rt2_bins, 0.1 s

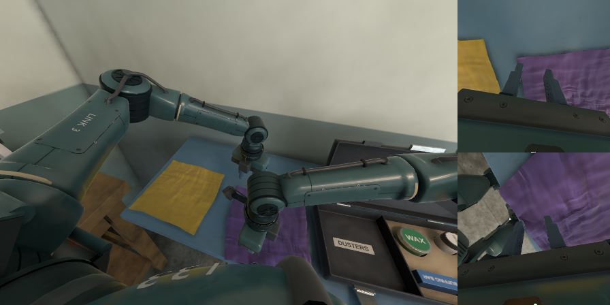R 291 27 77, 1 -1 -100, 99 -13 1, 36. L 488 98 74, 3 3 -100, -24 -97 -3, 36. Base. Head 20 41. Camera 108 29 530, 71 26 -66, 35 -94 0

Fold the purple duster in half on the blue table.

0 127 130 128 128 128 114 172 128 132 128 127 129 142 172 128 128 128 128 128
